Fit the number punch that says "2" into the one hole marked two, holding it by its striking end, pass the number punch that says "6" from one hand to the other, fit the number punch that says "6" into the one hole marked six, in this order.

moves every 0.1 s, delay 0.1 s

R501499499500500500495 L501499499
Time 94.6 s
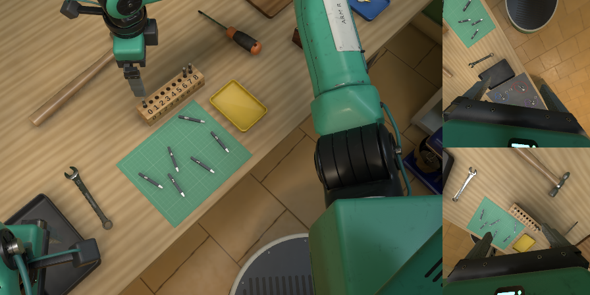C569 R464684367501600499495501600110e541653412 L444659265500600499505499400110e481616180

R502502496499502498500
R504506490498506496493
R506510485497509493500e490500498
R507513481496512491492e490499498
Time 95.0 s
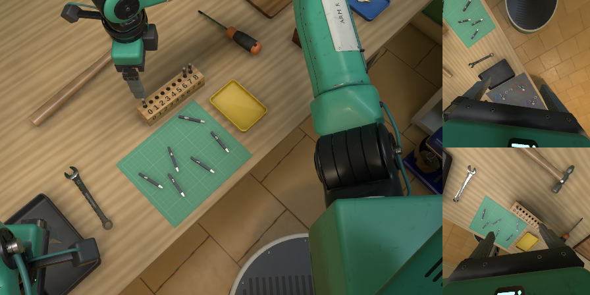C569 R465686365505600497501503600098e541652412 L444659265500600499505499400110e481617181

R508516480495513490500
R508515479495514490492
R508515479494514490500
R507515479494514490492
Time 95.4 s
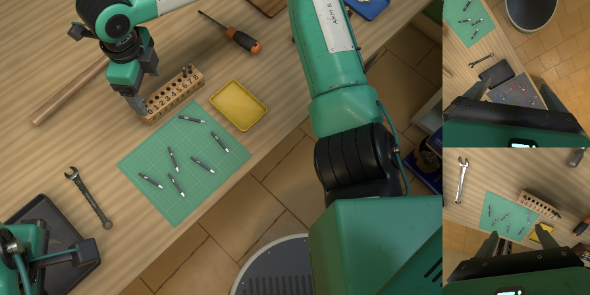C569 R468693356519597488522508597082e537652411 L444659265500600499505499400110e481617181

R507515479495513489500e489503498
R507515478495513489493e489504498
R507515479495514490500
R507514479494514491492
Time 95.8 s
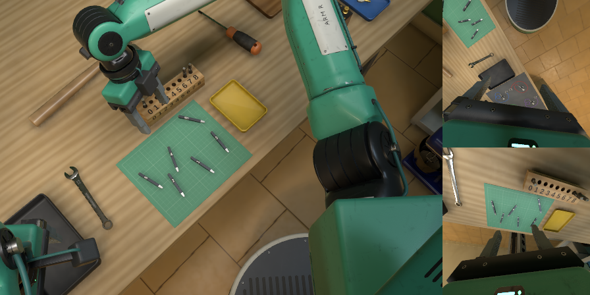C569 R471701346532591474546509588067e532653410 L444659265500600499505499400110e481616181

R507514479494514490500e493508499
R506515479495514490492e493508499
R506515479495513490500e494506499
R506514478494513490493e494508499
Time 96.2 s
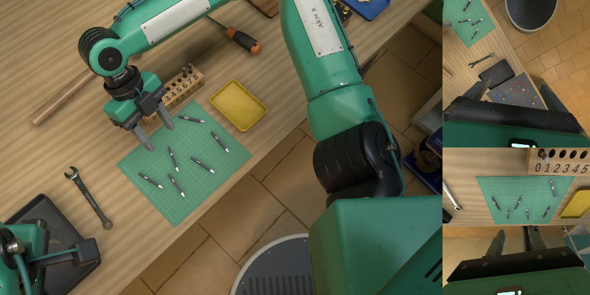C569 R474708337539583459564507576051e530656410 L444659265500600499505499400110e481617181

R506514478494514490500e496509500
R506515480495514490496e497508500
R505518483496511492500e495509499
R504523487497508494500e495507499
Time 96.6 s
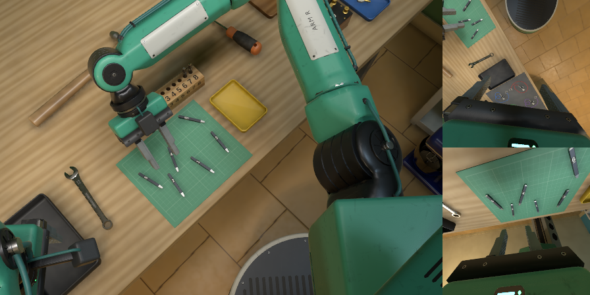C569 R476714329541574447578502563040e529659410 L444659265500600499505499400110e481617181

R503525492498505496500e496507500
R501523496499502499500e496510500
R501516498
R501506499
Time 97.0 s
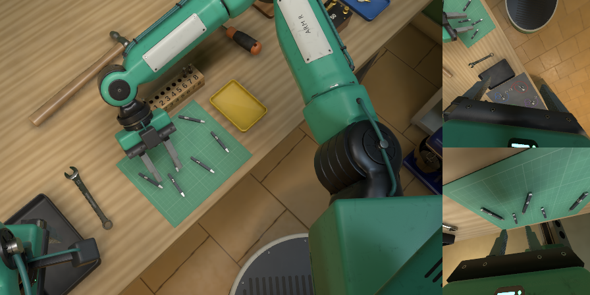C569 R476725327541571442581500558040e527663410 L444659265500600499505499400110e481617181

hold
hold
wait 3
R502498499
hold
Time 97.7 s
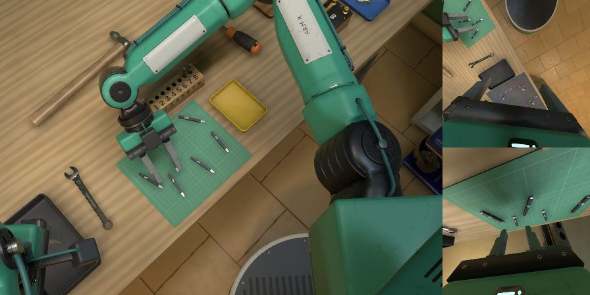C569 R476725327541571443581500558040e527663410 L444659265500600499505499400110e481616181

hold
R501499499500500500491
R501500498
R501503498500501500491
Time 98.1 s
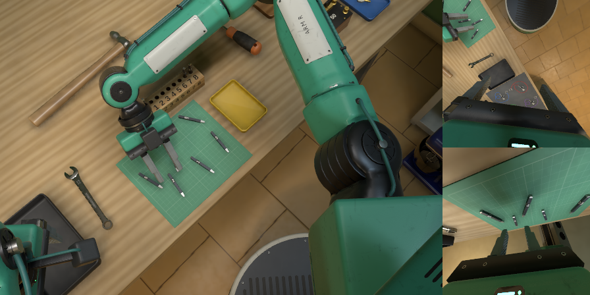C569 R476725327541571442581500558031e528664410 L444659265500600499505499400110e481616181

R501504498
R501504498500500500491
R501504498
R501505498
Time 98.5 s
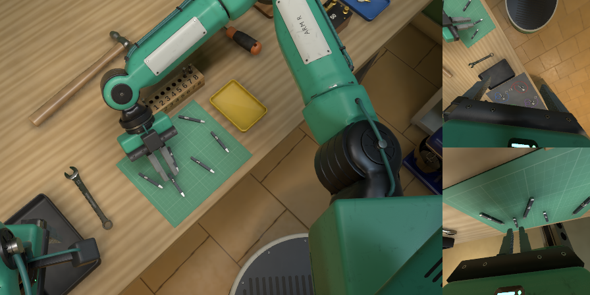C569 R476727326541571442582500558013e527664410 L444659265500600499505499400110e481616181

R502505498
R502505499
R501504499
R500504499
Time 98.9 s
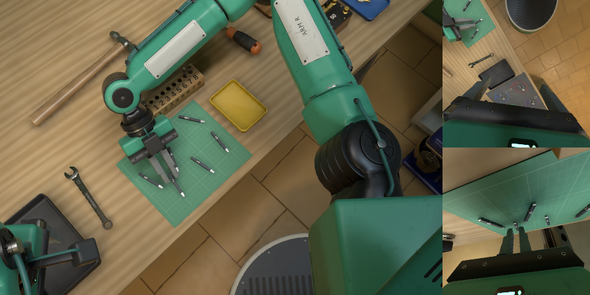C569 R477729326541571442582500558013e526664410 L444659265500600499505499400110e481616181

R501504499
R501504499
R501503499
R501502500
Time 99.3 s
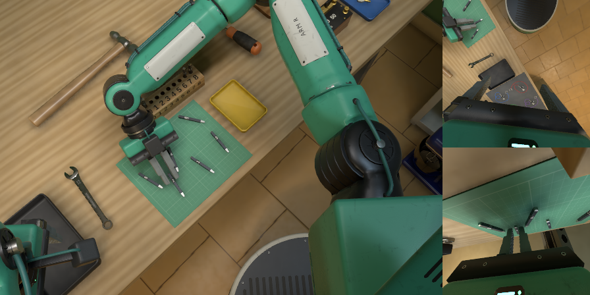C569 R477732326541570442582500558013e526665409 L444659265500600499505499400110e481616181

R501499499
hold
hold
hold
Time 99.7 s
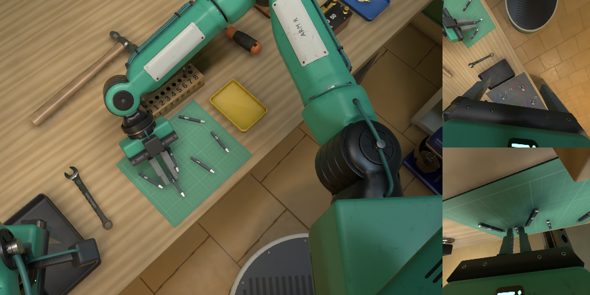C569 R477731326541570442582500558013e526665409 L444659265500600499505499400110e481617181

hold
hold
R501499500500500500487
hold
hold
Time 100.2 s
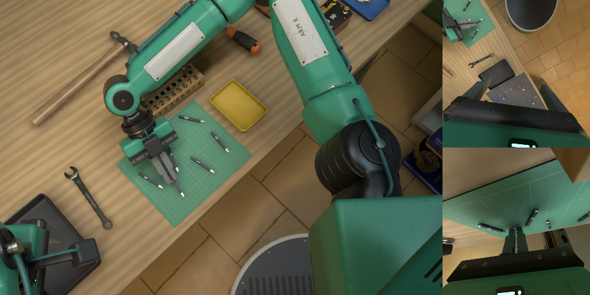C569 R477731326541570442582500558005e526665409 L444659265500600499505499400110e481616181

hold
R501495499501501501500
R501487500502501501500
R500482503504500502500
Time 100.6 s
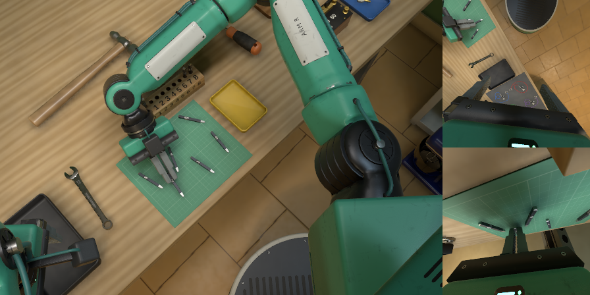C569 R477729326540571443582500557005e527665410 L444659265500600499505499400110e481617181

R499483507508501504500
R499485511512502506500
R498488513514502507500
R497491514516502508500
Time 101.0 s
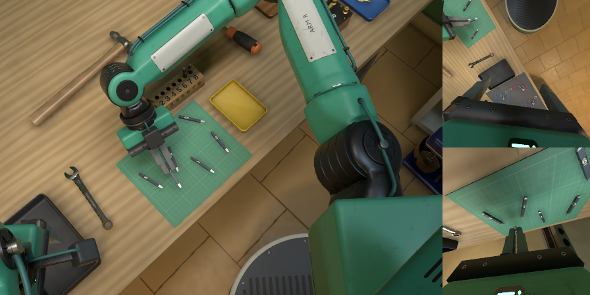C569 R476723331532583454583498555005e531663411 L444659265500600499505499400110e481617181

R497492515516502508500
R497491516516502508500
R498491515516503509500
R498491515517503509500
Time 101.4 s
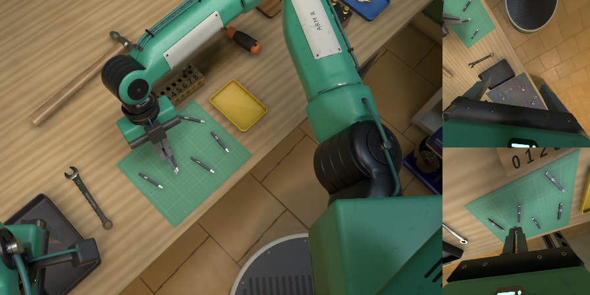C569 R474720337521594472586496552005e533662411 L444659265500600499505499400110e481617181

R497490515516502508500
R497490515516502508500
R497490516517502508500e499492500
R498489516516502508500
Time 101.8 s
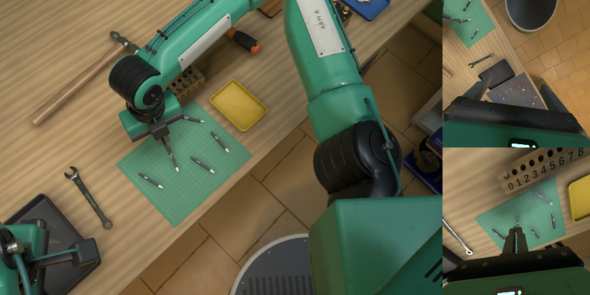C569 R472717344508600496588495547005e534661412 L444659265500600499505499400110e481617181

R498488515516503508500
R498489515516503508500
R498489515517502508500
R498489516517502508500
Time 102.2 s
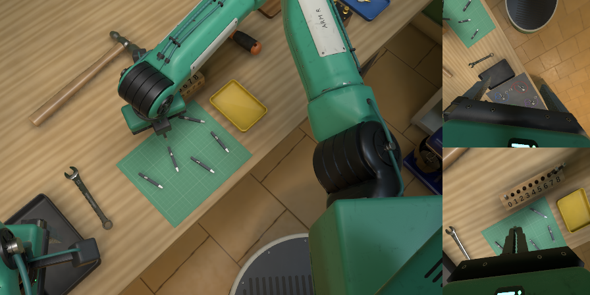C569 R471712351496598520590495543005e533658411 L444659265500600499505499400110e481617181

R498488516516502508500
R498487515516502508500
R498487515517503509500
R498488514516503509500
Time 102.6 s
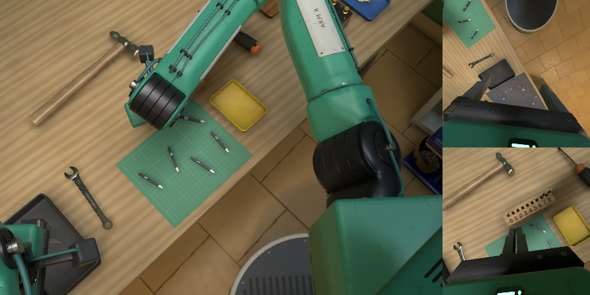C569 R469707360484587547592497538005e531656410 L444659265500600499505499400110e481617181

R498488515516502508500e494493497
R499491516514502507500
R499498516512502506500
R499506515508501504500
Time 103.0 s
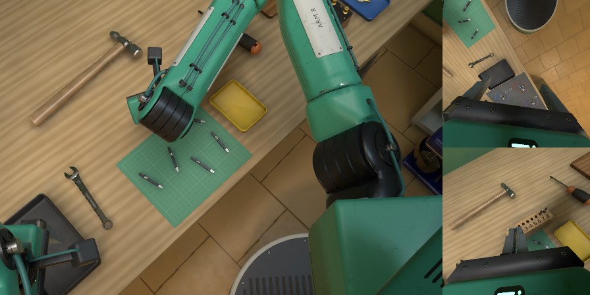C569 R468704366477575562594500535005e530655410 L444659265500600499505499400110e481617181

R499511514
R500510510501500500500
R501504504
R501500500
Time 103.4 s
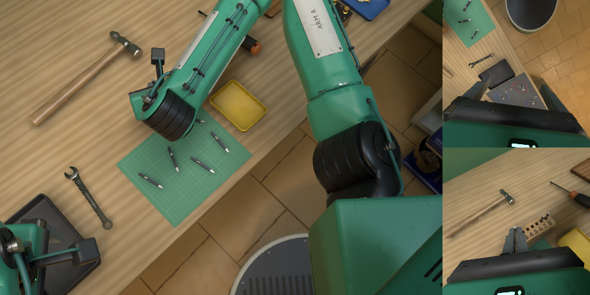C569 R467708372476571566594500534005e532659411 L444659265500600499505499400110e481617181

hold
hold
R501500499
R500502499
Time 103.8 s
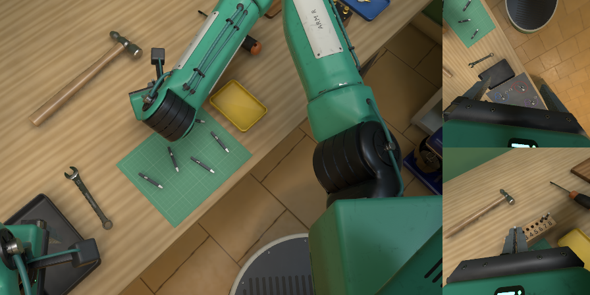C569 R467708371476571566594500535005e532659411 L444659265500600499505499400110e481617181

R500504500500500501500
R500504500
R501504500
R501504500
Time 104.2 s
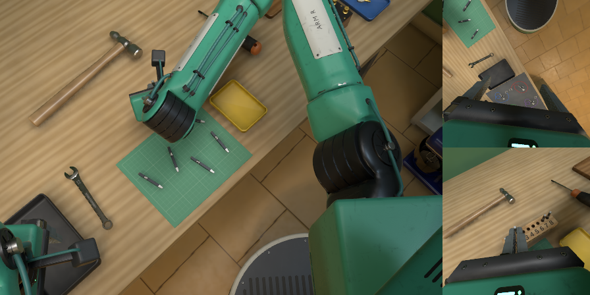C569 R467711372475571566594500535005e532659411 L444659265500600499505499400110e481617181

R501504499
R501504499
R501504499
R501504499
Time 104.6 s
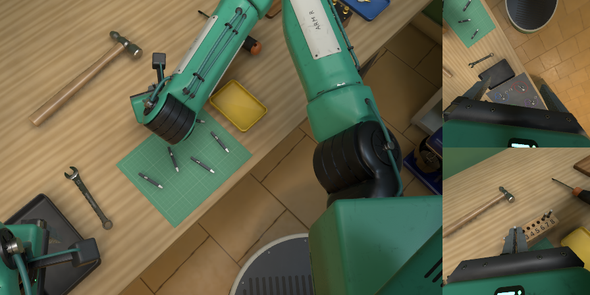C569 R467713372475571566594500534005e532660411 L444659265500600499505499400110e481617181

R500504499
R500504499
R501504499
R502504499
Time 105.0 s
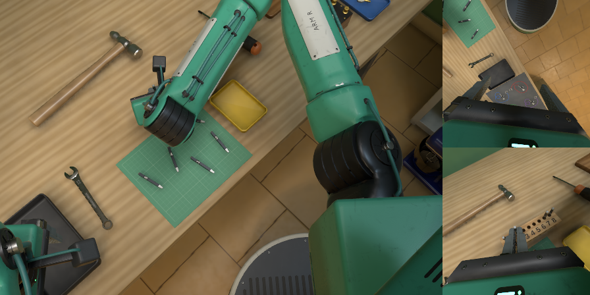C569 R467715372475571566594500534005e531660411 L444659265500600499505499400110e481617181

R501504499
R501504499
R501504499
R501505499
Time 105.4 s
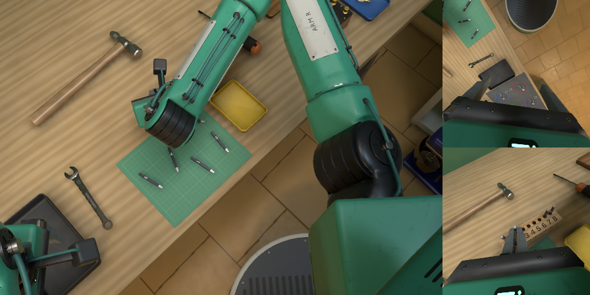C569 R467718372475571566594500534005e531661411 L444659265500600499505499400110e481617181

R501505499
R501504499
R501503499
R501502499
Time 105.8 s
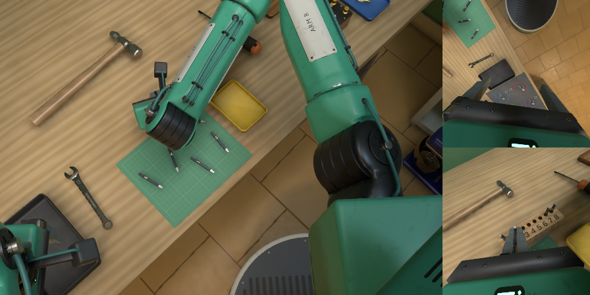C569 R467720372475571566594500534005e530661411 L444659265500600499505499400110e481617181

R501502499
R501499499
hold
hold
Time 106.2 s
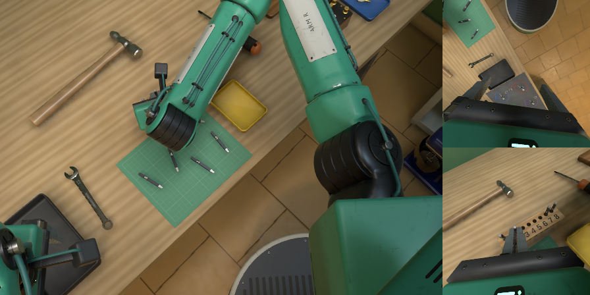C569 R467720372475571566594500534005e530661411 L444659265500600499505499400110e481617181

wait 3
R501499499500500500510
R501499499500500500508
hold
hold
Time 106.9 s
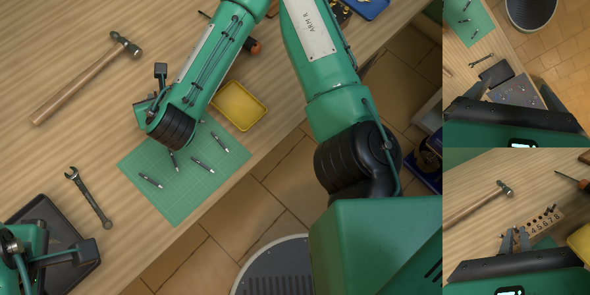C569 R467720372475571566594500534014e530661411 L444659265500600499505499400110e481617181

R502495497
R504490493
R505487489499499500500
R506485487499498499500
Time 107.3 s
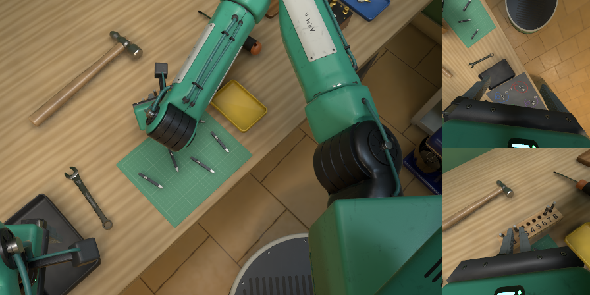C569 R468719371476571566594500534013e530661410 L444659265500600499505499400110e481617181

R507487488498496497503
R507493492496493495500
R508497495494490493500
R509499497493488492500
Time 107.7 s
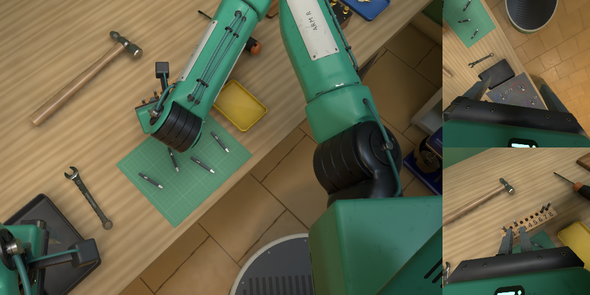C569 R470714366474574562591498541016e531660411 L444659265500600499505499400110e481617181

R509501498492487492503
R509501498492487492500
R509501498493487492500
R508501498493487492500
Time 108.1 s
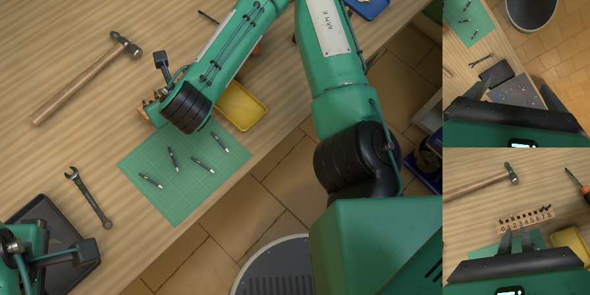C569 R473715365474584547581493558019e543665414 L444659265500600499505499400110e481617181

R509501498493487491504
R510501498493487491500
R509501498493488492500
R509501498493488492500
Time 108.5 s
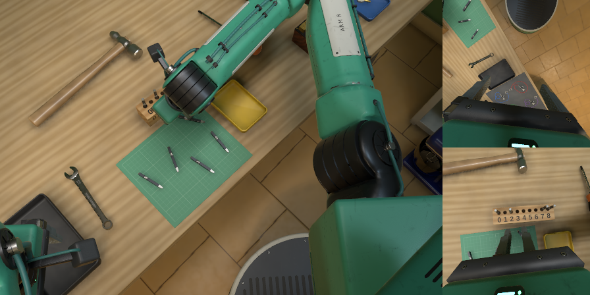C569 R477715364477592532566490574023e552671415 L444659265500600499505499400110e481617181

R510500497492487491504
R510500497492487491500
R510501498493487492500
R511500498493487492500
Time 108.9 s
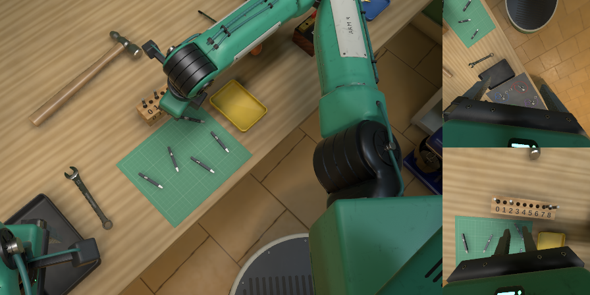C569 R481716364484597517549492587027e558674415 L444659265500600499505499400110e481617181

R511501498493488491504e506507500
R510502498493488492500e503506499
R508506498494489493500e504505500
R507514499496492495500
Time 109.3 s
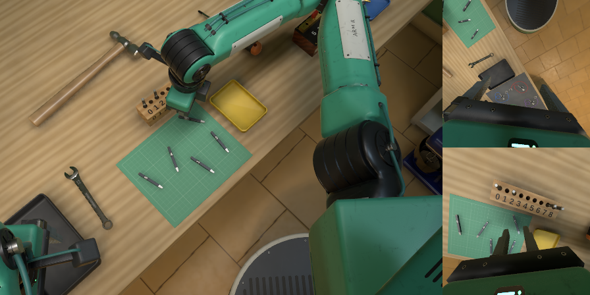C569 R485717363494600505531497595031e561677415 L444659265500600499505499400110e481617181

R504519499498496497500
R503521499
R501515499
R501506499500500500500
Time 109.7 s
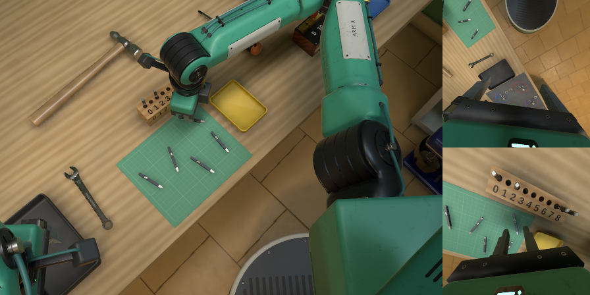C569 R487726363500600500523500597031e563678415 L444659265500600499505499400110e481617181

hold
hold
R501499499500500500496
R501501499
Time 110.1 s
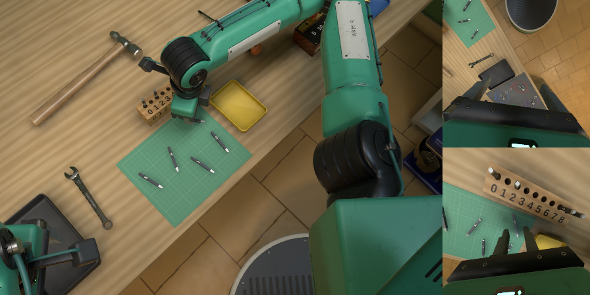C569 R487727363500600500523500597026e563678415 L444659265500600499505499400110e481617181

R501503499500500500495
R501504499
R501505499500500500495
R501505499
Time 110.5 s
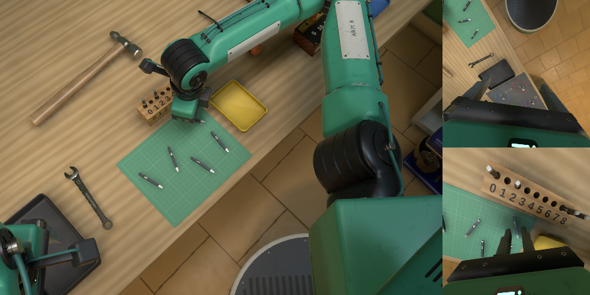C569 R487729363500600500523500597016e563678415 L444659265500600499505499400110e481617181

R501504499
R501504499
R501504499
R501504499
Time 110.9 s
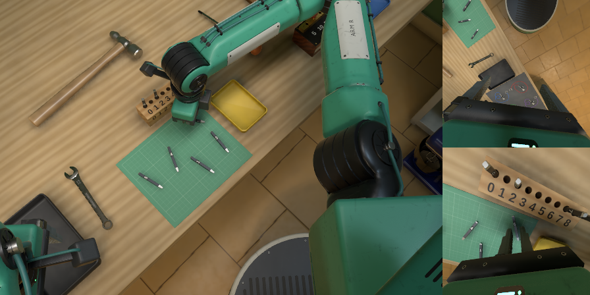C569 R487731363500600500523500597016e563678415 L444659265500600499505499400110e481617181

R501504499
R501504499
R501504499
R501503499
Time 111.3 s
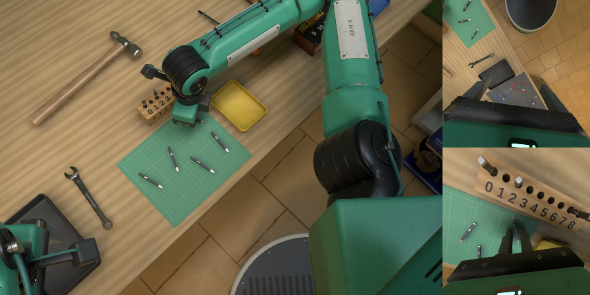C569 R487733362500600500523500597016e563678415 L444659265500600499505499400110e481617181

R501499499
hold
hold
hold
hold
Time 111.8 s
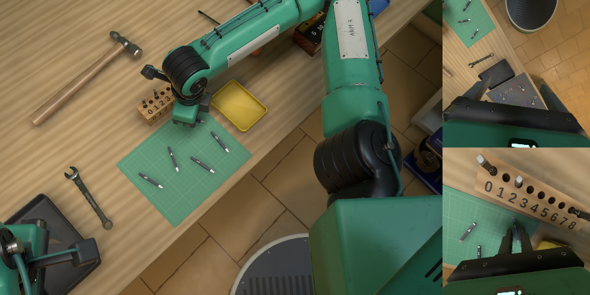C569 R487734362500600500523500597016e563678415 L444659265500600499505499400110e481617181

hold
R501498498501499501500 L504502504502496499496
R500497497 L506506509504491497490
R500498495 L508509513505488496500
R500499493 L510510515506486495494
